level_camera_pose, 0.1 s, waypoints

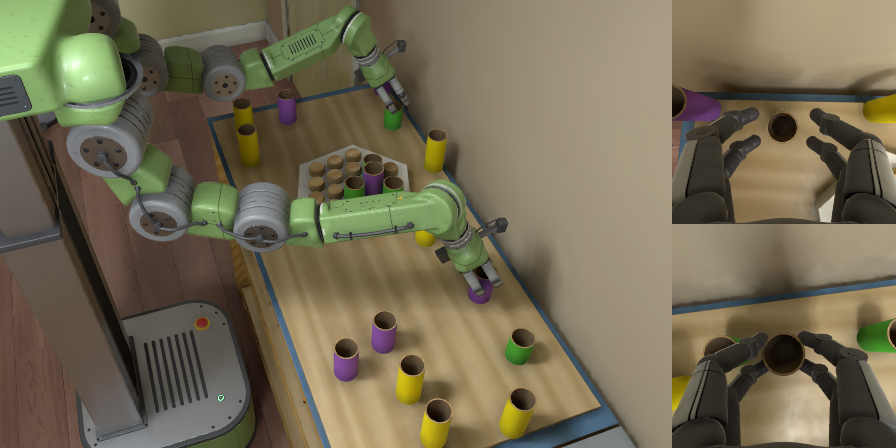R 291 1082 859, 46 88 11, 23 0 -97, 32, tips 18 -25 147, 18 23 147, -18 24 147, -18 -25 147. L 142 1062 1408, 44 88 15, 33 0 -94, 56, tips 19 36 147, 18 -36 147, -18 -36 146, -18 36 146. Base. Camera 1165, 0 74 68, 100 0 0
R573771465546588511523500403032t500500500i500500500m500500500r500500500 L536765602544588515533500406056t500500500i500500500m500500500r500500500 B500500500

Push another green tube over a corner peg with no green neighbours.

R573770465545588511524500403017t500505498i500493497m500492497r500507497 L536766602544588515533500406057i500499500
